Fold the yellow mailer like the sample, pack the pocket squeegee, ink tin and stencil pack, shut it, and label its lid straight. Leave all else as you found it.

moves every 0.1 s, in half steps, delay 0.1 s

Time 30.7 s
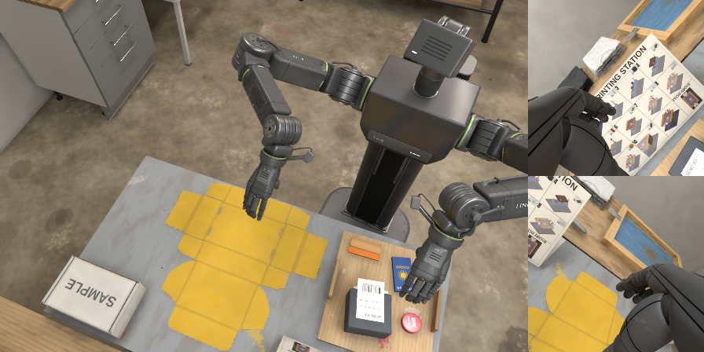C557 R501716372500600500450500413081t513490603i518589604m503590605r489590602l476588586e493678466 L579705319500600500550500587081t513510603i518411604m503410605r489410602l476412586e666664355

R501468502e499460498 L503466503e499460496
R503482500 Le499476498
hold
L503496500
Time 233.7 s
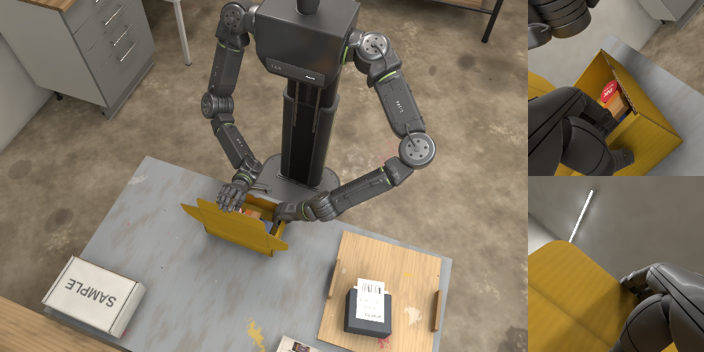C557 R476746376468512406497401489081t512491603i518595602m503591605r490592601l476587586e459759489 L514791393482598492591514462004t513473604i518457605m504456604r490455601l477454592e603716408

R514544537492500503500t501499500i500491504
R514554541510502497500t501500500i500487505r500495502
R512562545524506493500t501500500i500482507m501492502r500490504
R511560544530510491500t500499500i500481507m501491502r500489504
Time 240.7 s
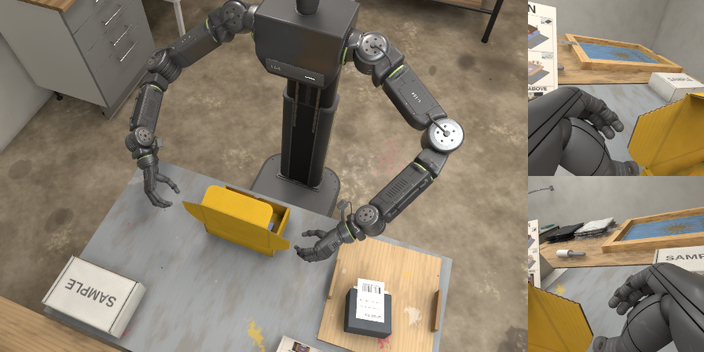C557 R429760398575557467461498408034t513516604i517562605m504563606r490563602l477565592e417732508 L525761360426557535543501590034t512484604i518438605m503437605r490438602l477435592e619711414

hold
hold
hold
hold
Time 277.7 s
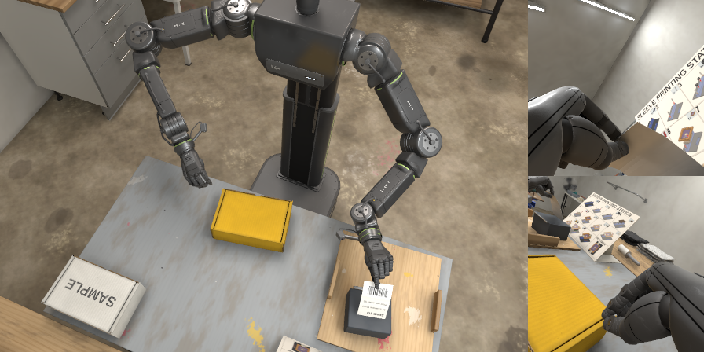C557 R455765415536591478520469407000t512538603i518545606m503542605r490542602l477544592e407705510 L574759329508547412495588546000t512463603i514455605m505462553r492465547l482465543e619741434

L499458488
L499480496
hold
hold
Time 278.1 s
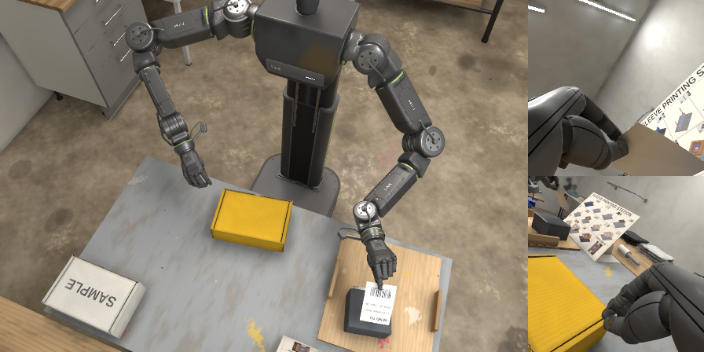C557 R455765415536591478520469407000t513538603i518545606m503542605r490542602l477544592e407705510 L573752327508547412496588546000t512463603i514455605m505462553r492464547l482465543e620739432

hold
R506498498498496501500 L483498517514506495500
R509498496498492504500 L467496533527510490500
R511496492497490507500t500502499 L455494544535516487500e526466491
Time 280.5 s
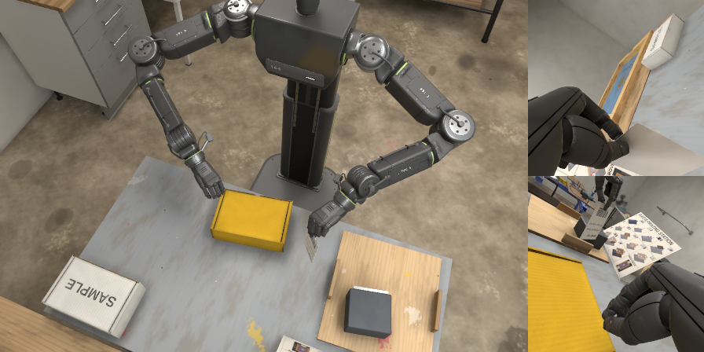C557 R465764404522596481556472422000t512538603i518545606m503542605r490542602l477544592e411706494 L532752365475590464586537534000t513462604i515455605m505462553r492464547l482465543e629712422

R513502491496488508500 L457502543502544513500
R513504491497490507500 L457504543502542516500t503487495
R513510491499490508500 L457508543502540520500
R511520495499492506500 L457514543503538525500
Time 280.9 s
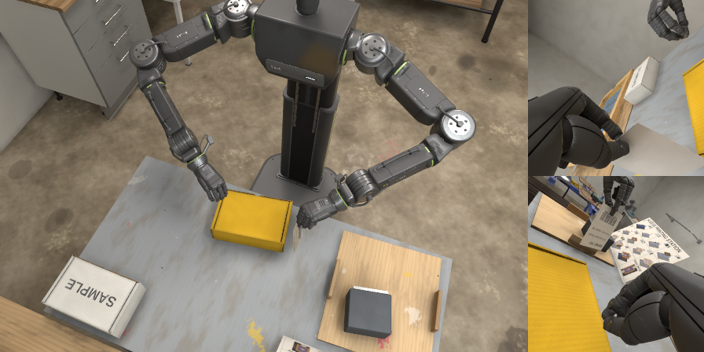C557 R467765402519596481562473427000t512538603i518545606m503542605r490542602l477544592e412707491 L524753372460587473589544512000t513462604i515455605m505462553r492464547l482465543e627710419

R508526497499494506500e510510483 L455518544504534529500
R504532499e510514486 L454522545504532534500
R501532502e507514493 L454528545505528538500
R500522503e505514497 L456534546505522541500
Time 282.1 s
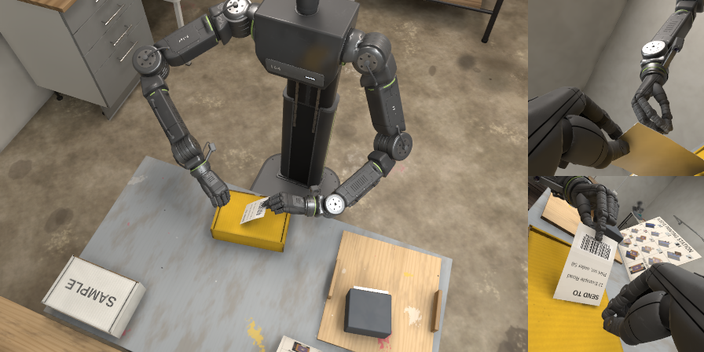C557 R468771402517597481565474428000t512538603i518545606m503542605r490542602l477544592e414710488 L500768394412546492547589499000t513462603i515455605m505462553r492464547l482465543e603758444

L500500503
hold
hold
hold
hold
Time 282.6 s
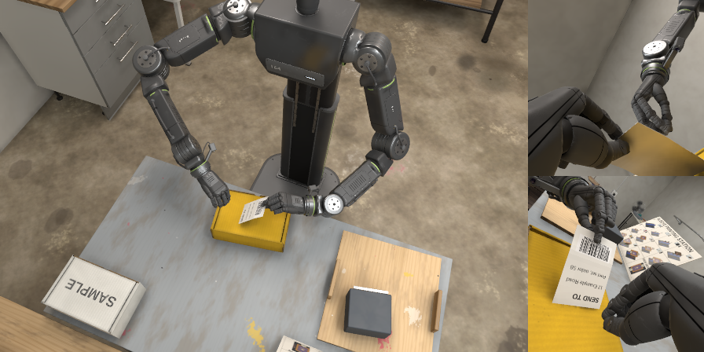C557 R468771402517597481565474428000t512538603i518545606m503542605r490542602l477544592e414710488 L500768394411546492546589500000t513462603i515455605m505462553r492464547l482465543e603758445

R498498504
hold
hold
hold
L487502506509494499500e490508507
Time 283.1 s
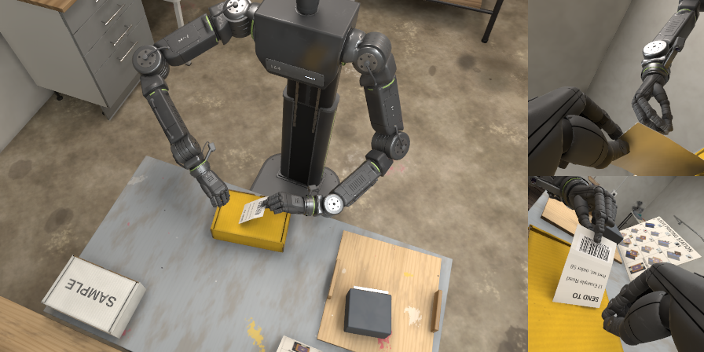C557 R467771402517597481565474428000t512538603i518545606m503542605r490542602l477544592e414710489 L500768394411546492546589500000t513462603i515455605m505462553r492464547l482465543e603758445

L475506510517490496500e483514517
L481518508517490496500e482516520
R506498501 L498528504e486512518
R529500496 L510534500e489510513
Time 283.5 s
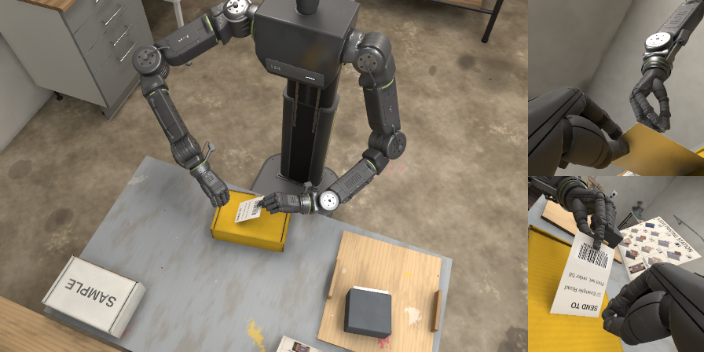C557 R467771402517597481565474428000t512538603i518545606m503542605r490542602l477544592e414710489 L497771395413548492548587509000t513462603i515455605m505462553r492464547l482465543e600760448

R556504490 L514534500e490508510
R570510487 L514532500t504488495i502518491e490506507
R567514487 L513530498e492504506
R555520491 L509520499
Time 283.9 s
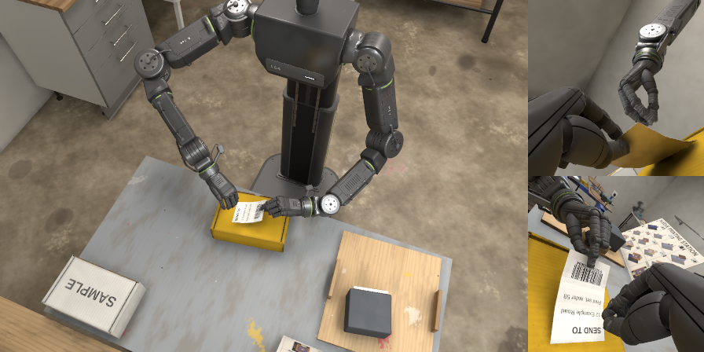C557 R476773400517597481565474428000t512538603i518545606m503542605r490542602l477544592e416709484 L499776394413548492548587509000t513463604i515455605m505462553r492464547l482465543e599761449

R543522494
R534524496
R530524498
R522516499
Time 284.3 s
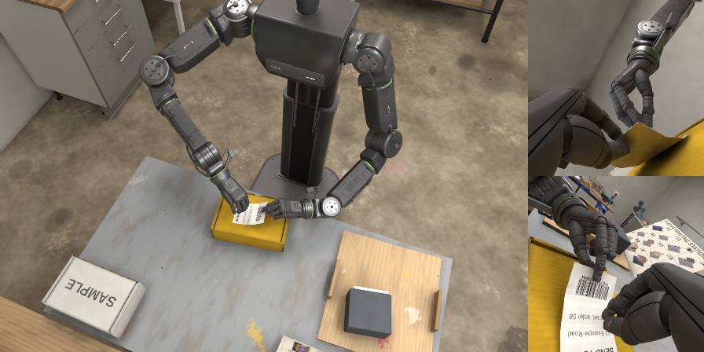C557 R483777398517597481565475428000t512538603i518545606m503542605r490542602l477544592e421711478 L500778394413548491548587509000t513463604i515455605m505462553r492464547l482465543e599761450

hold
hold
hold
hold
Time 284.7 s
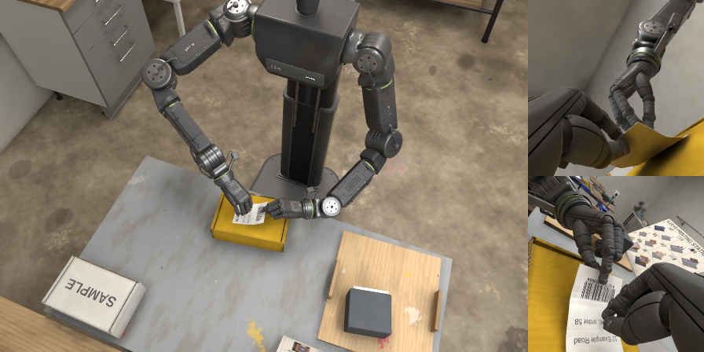C557 R485778398517597481565474428000t512538603i518545606m503542605r490542602l477544592e421712477 L500778394413548492548587509000t513463604i515455605m505462553r492464547l482465543e599761450

R501508502 L500502503
R504518502 L498502504
R504524502 L497502502
R504524502
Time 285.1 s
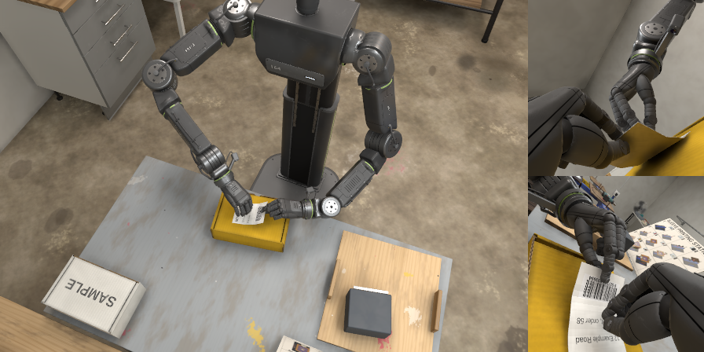C557 R485780398517597481565474428000t512538603i518545606m503542605r490542602l477544592e422713477 L499779394413548492548587509000t513463604i515455605m505462553r492464547l482465543e598762450

R504524502
R504524502e510508490
R504518502
R502512503500500500500
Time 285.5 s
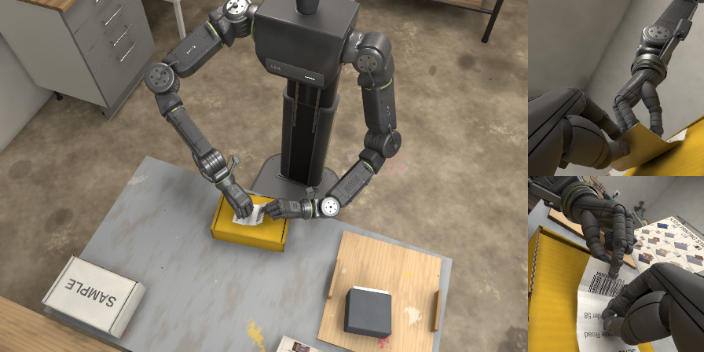C557 R485784398517597481565474429000t512538603i518545606m503542605r490542602l477544592e423715476 L499779394413549492548587509000t513464604i515456605m505462553r492464547l482465543e598762450

hold
Lt505485494i502516492
hold
hold
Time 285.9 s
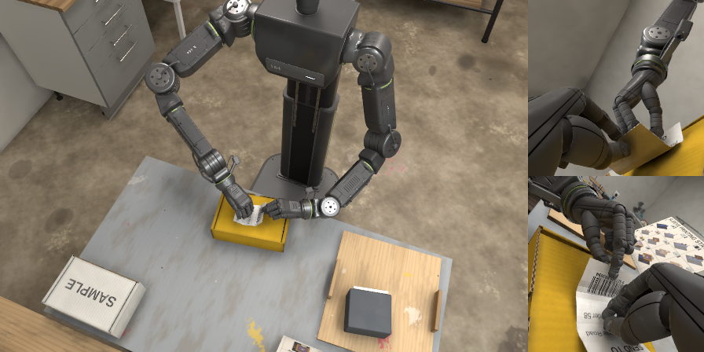C557 R485784398518596480565473429000t512538603i518545606m503542605r490542602l477544592e423715476 L499779394413549492548587509000t513465604i515457605m505462553r492464547l482465543e598762450

L501498502
hold
hold
L501498502
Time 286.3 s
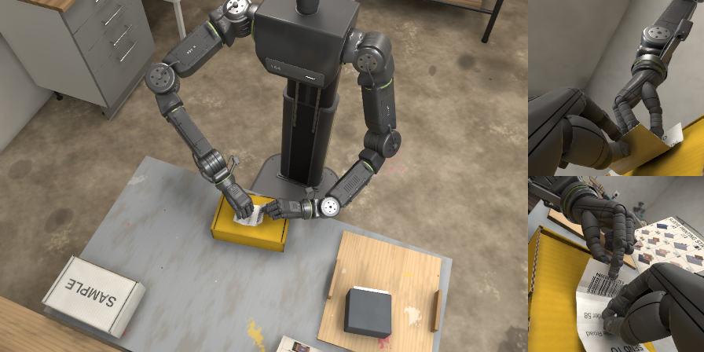C557 R485784398518596480565473429000t512538603i518545606m503542605r490542602l477544592e423715476 L499779394413549491548587509000t513465604i515457605m505462553r492464547l482465543e598762450

Lt503491497i501509496
Lt501498499i500502499
Lt500501500i500499500
Rt502513495i499491496m500496498 Lt500501500i500498500
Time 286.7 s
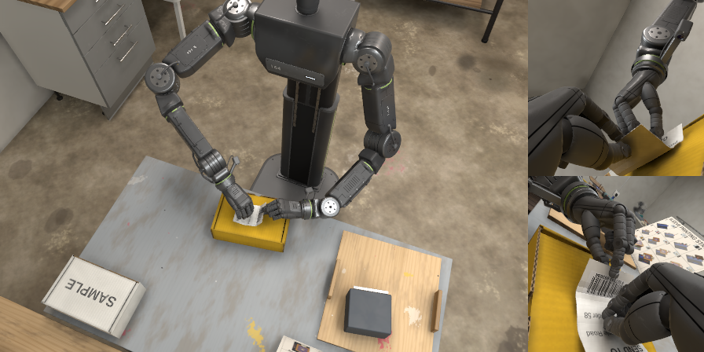C557 R485784398518596481565474429000t512538603i518546606m503542605r490542602l477544592e423715476 L499779394413548492548587509000t513467605i515456605m505462553r492464547l482465543e598762450

Rt502513495 Lt500501499i500497500
Rt502514495i499490496 Lt501501499i500497500
Rt502513494 Lt500506499i499493500m500501503r500500501l500501502
Rt503514494i498489496 Lt500506499m500501506r500501503
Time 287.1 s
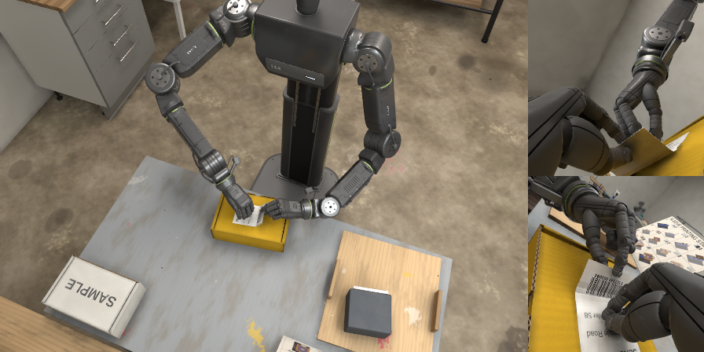C557 R485785398518597481565474429000t512541603i519545606m503541604r490542602l477544592e423715476 L499779394413548491548587509001t512471604i515452605m505463553r492464547l482465543e598762450

Rt503515493m501496498 Lt500506500i498495501m500501506r500503504l501502505
Rt503516492i498488495m501495498 Lt501504500i499497501m500500503r500501505l500500503
Rt503517492i499487494 Lm500500502l500500502
Rt504518491i500486494 Lm500500502r500500502l500500501
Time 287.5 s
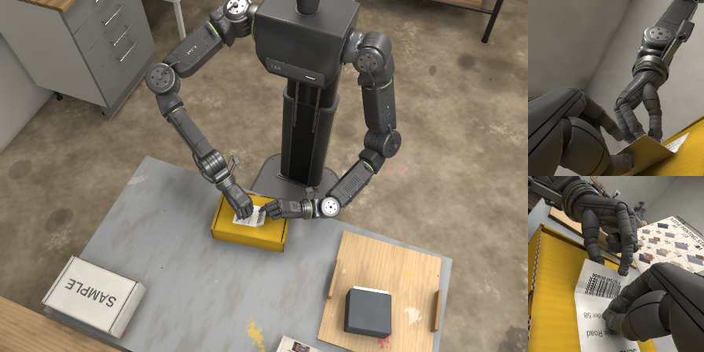C557 R485785398517597481565474429000t512542603i516546606m503541604r490542602l477544592e423715476 L499779394413548491548587509009t512477604i513447606m505463559r492466553l482466547e598762450

Rt504519490i500485493 Lr500500503l501501503
Ri499486494 Lt502500501i499500500m500500502
Rt503517491 Lm500500502
Rt502511493i498491496m501496498 Lt502499501
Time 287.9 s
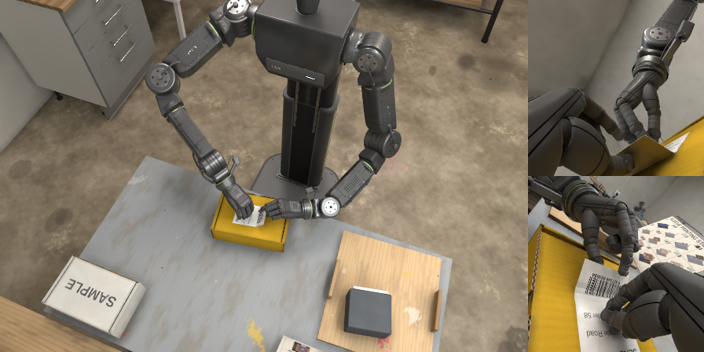C557 R485785398517597481565474429000t511544602i517544605m503541604r490542602l477544592e423715476 L499779394413548492548587509009t512476604i513447606m505464561r492466555l482467550e598762450

Rt502503498i501495499m501498500 L503500500
Rt500496500i501499500m500500501 L510498500
L519496499
Rt499497500 L525496497
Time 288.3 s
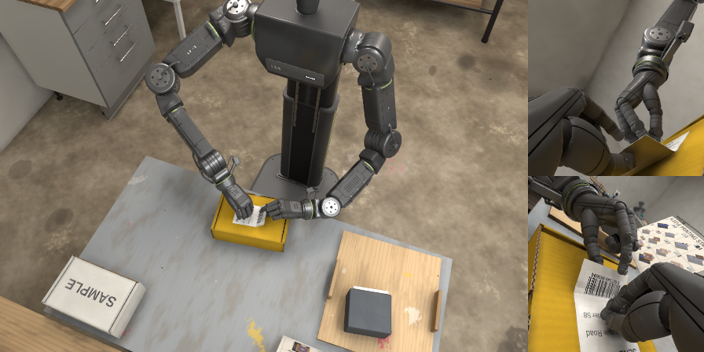C557 R485785397517597481565474429000t512541602i519545606m503540604r490542602l477544592e423715476 L500779394413548492548587509011t513478605i513447606m505464562r492466556l482467550e598762450

Ri500499500 L529496496t501497499
Rt499498500 L530498498t499498499
L532498497
L535500497
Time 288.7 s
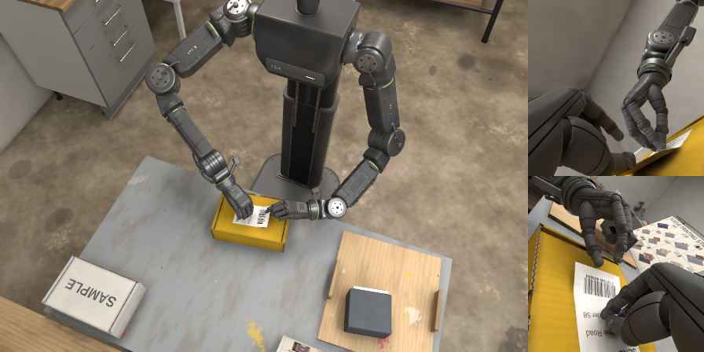C557 R485785397517597480565474429000t512541601i519545606m503540604r490542602l477544592e423715476 L506779393413548491548587509007t513475604i513447606m505464562r492466556l482467550e602761451

L532500500
hold
hold
hold
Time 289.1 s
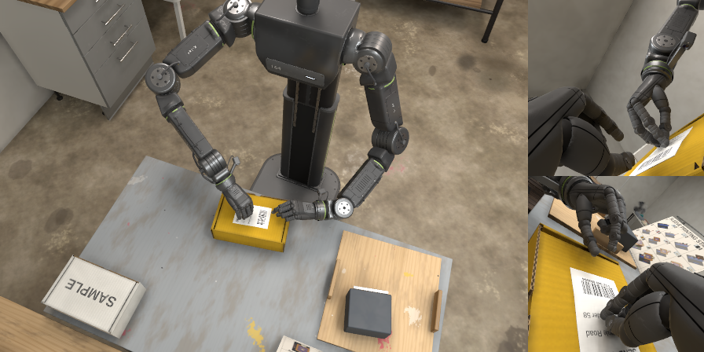C557 R485785397517597480565474429000t512540601i519545606m503540604r490542602l477544592e423715476 L510779393413548492548587509007t513475604i513447606m505464562r492466556l482467550e604760452

L501500502
hold
L503498500
L519494496
R501502504 L546490492
R507486503 L574480487e538488512
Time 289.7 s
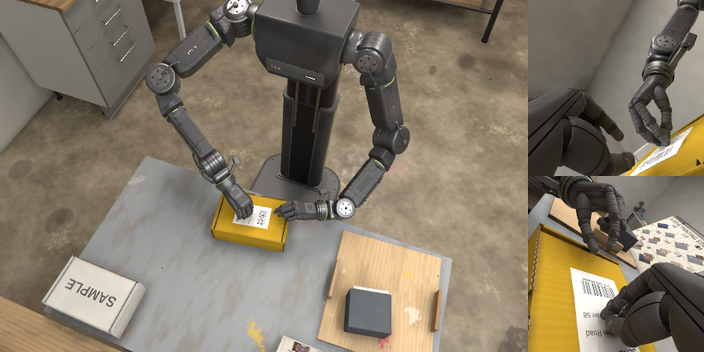C557 R485785397517597481565474429000t512540601i519545606m503540604r490542602l477544592e423715476 L513778392413549491548587510007t513475604i513447606m505464562r492466556l482467550e606760452

R514468500 L596468483e553480512
R531458495 L610460483e556474514
R549464493 L618456483e555474515
R557482491 L618454483
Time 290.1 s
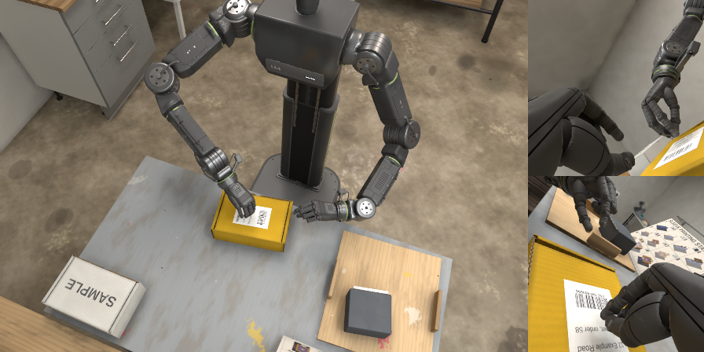C557 R490780397517597481565474428000t512540601i519545606m503540604r490542602l477544592e424715475 L530772389413549491548587510007t513475604i513447606m505464562r492466556l482467550e616756455

R555500491 L615456482e540478515
R541514493 L584466487e525488511
R528526498 L547482494
R514528500
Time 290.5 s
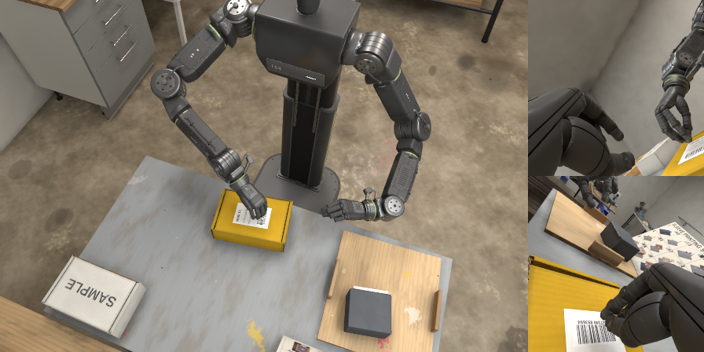C557 R498781395517597481565475428000t512540601i519545606m503540604r490542602l477544592e428719472 L546767386413548491548587510007t513475604i513447606m505464562r492466556l482467550e621753457

R506528501
R502520503
R500510503
R492490506 L500498503
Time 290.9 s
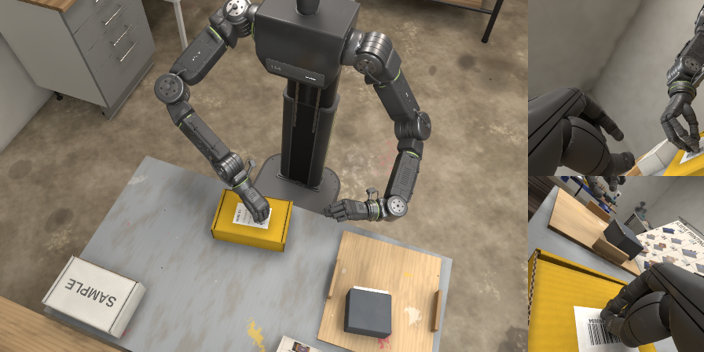C557 R498785395517597481565474429000t512540601i519545606m503540604r490542602l477544592e430721471 L546766386413548492548587509007t513475604i513447606m505464562r492466556l482467550e621753457

R480474509
R462470512
R446478514
R437490518
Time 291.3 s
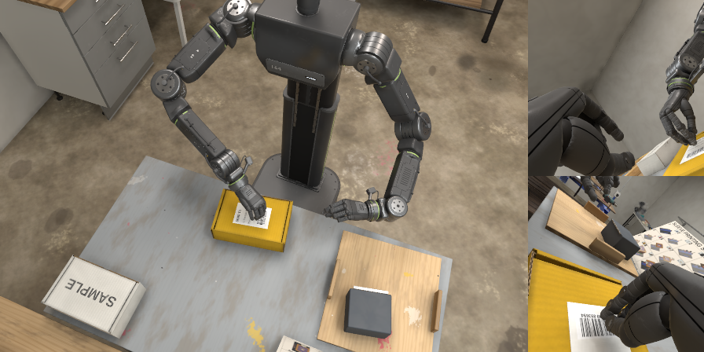C557 R493781396517597481565474429000t512540601i519545606m503540604r490542602l477544592e426717474 L547766386413548492548587510007t513475604i513447606m505464562r492466556l482467550e621753457

R432496519e470454516
R438504517
R447510515
R464518511
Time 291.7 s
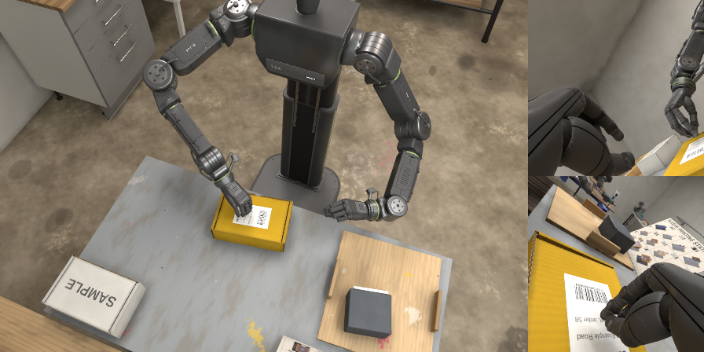C557 R483782398517597481565474429000t512540601i519545606m503540605r490542602l477544592e421711477 L546766386413548492548587509007t513475604i513447606m505464562r492466556l482467550e621753457

R479524508
R489522505
R496512505
R500490503
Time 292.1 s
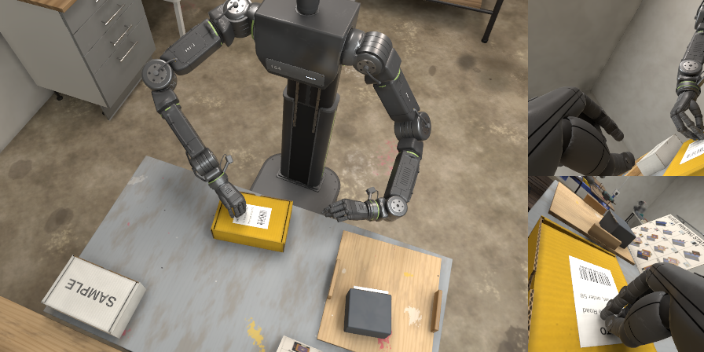C557 R480785399517597481565474429000t512540601i519545606m503540604r490542602l477544592e421714478 L547766386413548492548587509007t513475604i513447606m505464562r492466556l482467550e621753457

R500470503t499498500
R500466503
hold
R502490503
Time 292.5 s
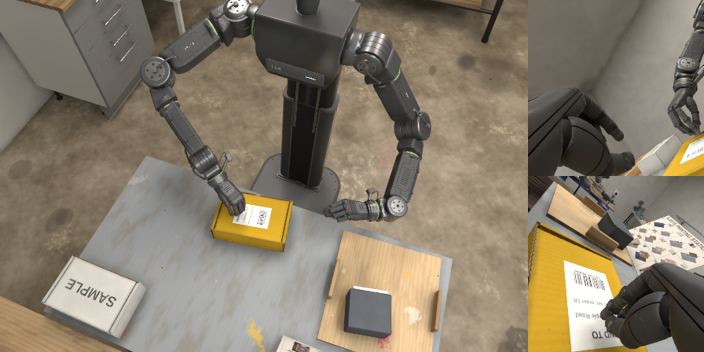C557 R479781399517597481565474428000t512539601i519545606m503540604r490542602l477544592e420711479 L546766386413548492548587510007t513475604i513447606m505464562r492466556l482467550e621753457

hold
hold
hold
R489470508t498498501i500501500m500503501r500501500l500501500e489478508 L500488503t500504500i500496500
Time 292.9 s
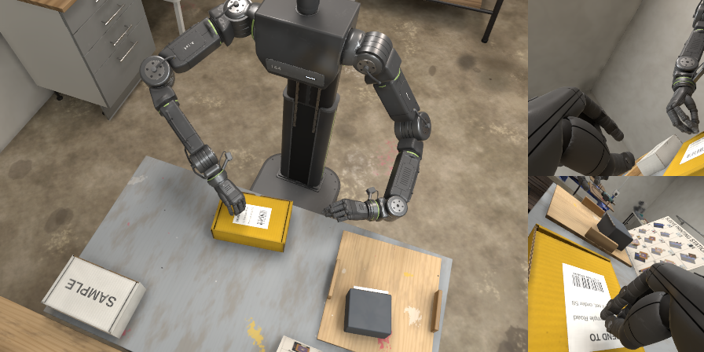C557 R480780399517597481565474428000t512539601i519545606m503540604r490542602l477544592e420711479 L546766386413548492548587510007t513475604i513447606m505464562r492466556l482467550e621753457

R472442515t498488502i501508501m499511502r499510501l498509501 L500478503t500510500i500490500
R448434527t498475503i502519502m498522503r499521501l498518501 L500472503t500514500i500486500
R429444538t498471502i500522501m499522502r500522500l499520500 L500470503
R415456543t500480500i499517499m501514499l501517499 L500470503t500506500
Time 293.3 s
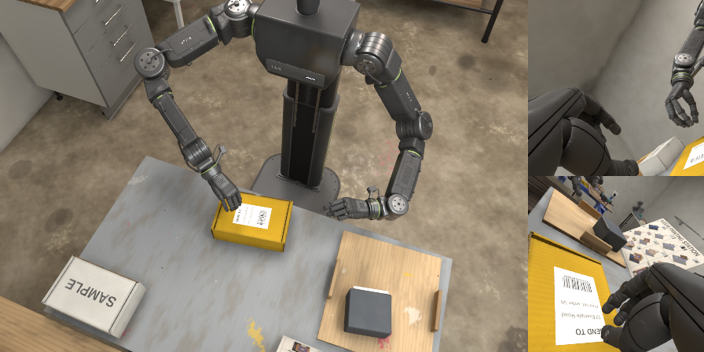C557 R472771402517597481565474428028t510519604i521561608m502558607r489560603l475559593e415706486 L546763386413548492548587509026t512487604i513434606m505464562r492466556l482467550e623752457

R409462545i498508498m502510498r501508499 L500472503
R408462543t501497500l501505499 L500480503
R408464543i499500499r500502500e476492573
R408462543m500501500e480486568
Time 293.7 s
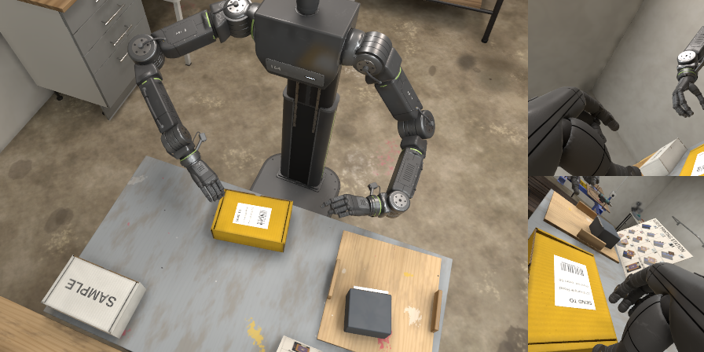C557 R456765409517597481565474428046t511510603i519569606m503568605r490568602l477569592e409706500 L546759386413548492548587509029t512489604i513432606m505464562r492466556l482467550e624751457

R414464541t501501501
R440474530
Rt501501501i499500500
R490496507
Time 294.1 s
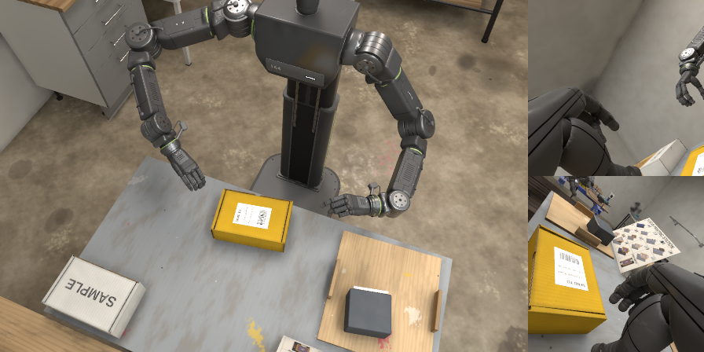C557 R445760415517597481565474429045t512510604i518568606m503568605r490568602l477569592e407704508 L546759386413548492548587509029t512489604i513432606m505464562r492466556l482467550e624751457

R498498501
L501498502
hold
hold
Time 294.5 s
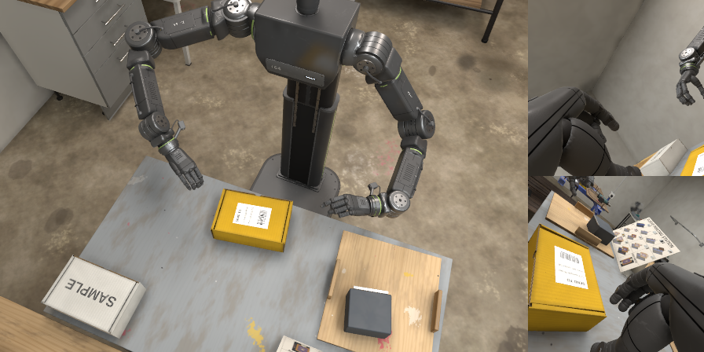C557 R445760415517597481565474428045t512511605i518568606m503568605r490568602l477569592e407704508 L546759386413548492548587510029t512489604i513432606m505464562r492466556l482467550e624751457

hold
hold
hold
hold
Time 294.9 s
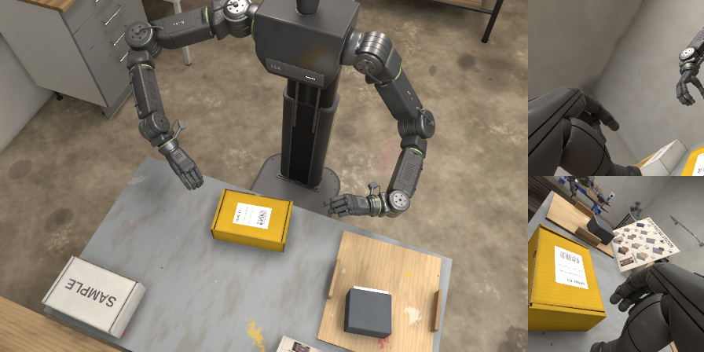C557 R445760415517597481565474428045t512511605i518568606m503568605r490568602l477569592e407704508 L546759386413548492548587509029t512489604i513432606m505464562r492466556l482467550e624751457

hold
hold
hold
hold
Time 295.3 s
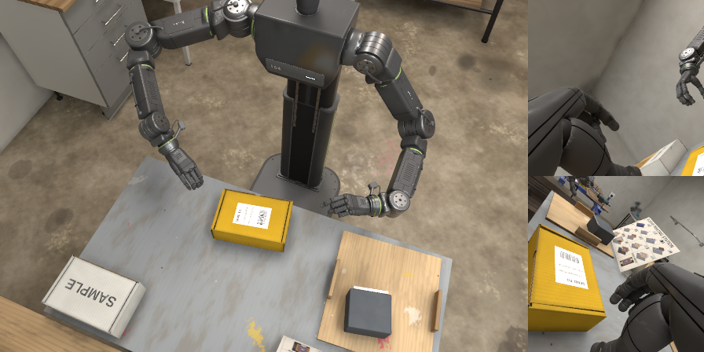C557 R445760415517597481565474428045t512511605i518568606m503568605r490568602l477569592e407704508 L546759386413548492548587509029t512489604i513432606m505464562r492466556l482467550e624751457

done
